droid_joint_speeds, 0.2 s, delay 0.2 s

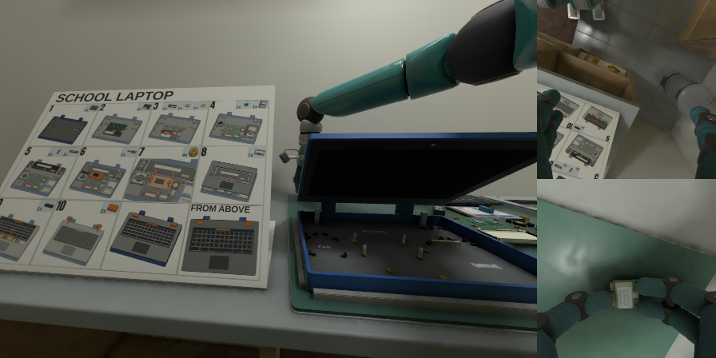R joints 107 56 -85 65 98 -81 31, 635 -257 19, 0 -1 -100, 100 0 0, 20, tips 0 -21 130, 12 17 131, -12 17 131. L joints 77 99 -17 119 117 -112 -39, 366 343 241, 0 0 -100, 1 100 0, 126, tips 0 75 145, 12 -74 147, -12 -74 147. Torso joints 401. Base. Camera 188 -24 164, 95 -25 -18, -25 -97 0

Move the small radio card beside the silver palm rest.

[-0.15, 0.64, 0.08, 0.57, -0.02, 0.03, 0.07, 0.95, 0.000, 0.000, 0.000, 0.000, 0.000, 0.000, 0.000, 0.000, 0.000, -0.01, 0.01, 0.00, 0.00, 0.00, 0.01, -0.01, 0.00, 0.000, 0.000, 0.000, 0.000, 0.000, 0.000, 0.000, 0.000, 0.000, 0.000, 0.000, 0.000, 0.00]
